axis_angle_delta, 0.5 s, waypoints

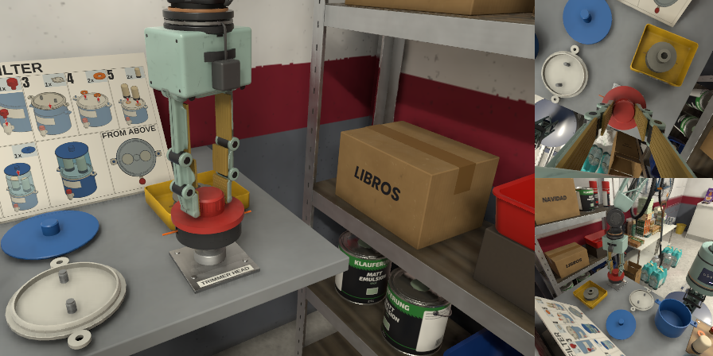R 600 -499 122, 1 0 -100, 28 -96 0, 51. Camera 46 -275 423, 78 -47 -42, -51 -86 1

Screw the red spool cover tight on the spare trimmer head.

position: -0.1 -0.2 0.1; rotation: -0.10 0.11 -0.99 4.3; gripper: 6.6
